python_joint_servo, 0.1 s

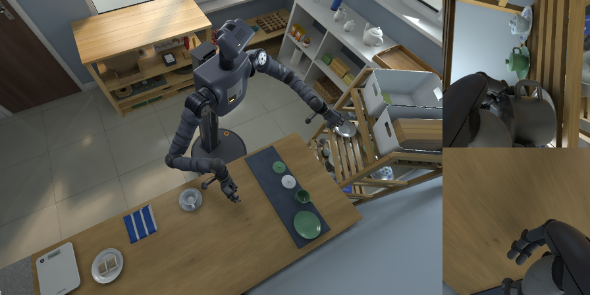R joints 3 46 12 127 -135 94 19, 496 -395 151, 94 0 -33, -33 0 -94, 25, tips 14 27 125, 24 66 125, 6 67 125, -10 40 66, -21 39 60. L joints 34 44 -32 103 6 -82 14, 603 398 102, 10 61 -79, -99 5 -9, 66, tips 16 -10 124, 21 -92 128, 4 -91 125, -13 -90 121, -27 -91 109. Torso joints 718. Base. Camera 599 -633 1201, -30 34 -89, 73 68 1
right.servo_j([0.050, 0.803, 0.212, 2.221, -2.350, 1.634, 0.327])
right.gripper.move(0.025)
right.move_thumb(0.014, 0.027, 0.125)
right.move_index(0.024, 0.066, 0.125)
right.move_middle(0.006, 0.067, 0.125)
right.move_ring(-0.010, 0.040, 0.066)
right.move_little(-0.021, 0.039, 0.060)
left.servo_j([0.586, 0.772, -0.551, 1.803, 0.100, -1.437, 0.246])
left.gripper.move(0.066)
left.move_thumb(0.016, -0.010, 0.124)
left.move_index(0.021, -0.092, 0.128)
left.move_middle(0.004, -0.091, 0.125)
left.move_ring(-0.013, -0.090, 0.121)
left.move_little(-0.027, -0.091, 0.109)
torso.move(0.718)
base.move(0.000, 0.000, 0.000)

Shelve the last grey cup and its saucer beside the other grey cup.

right.servo_j([0.049, 0.803, 0.214, 2.222, -2.349, 1.634, 0.326])
right.move_thumb(0.015, 0.027, 0.125)
right.move_index(0.024, 0.066, 0.126)
right.move_ring(-0.010, 0.040, 0.065)
left.servo_j([0.597, 0.734, -0.544, 1.707, 0.021, -1.486, 0.318])
left.gripper.move(0.051)
left.move_thumb(0.014, -0.029, 0.122)
left.move_index(0.021, -0.089, 0.128)
left.move_middle(0.005, -0.078, 0.124)
left.move_ring(-0.013, -0.088, 0.121)
left.move_little(-0.027, -0.092, 0.108)
